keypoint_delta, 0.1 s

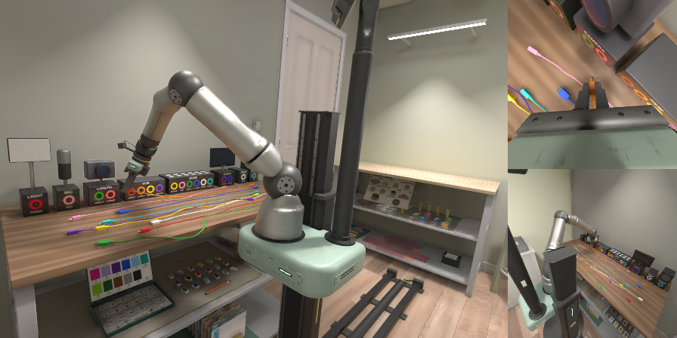R -486 286 1028, -42 91 -4, -9 0 100, 11. Base. Camera 364, 1 17 99, 100 -6 0

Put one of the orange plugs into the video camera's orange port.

R494496486496500527504500505 B500500500
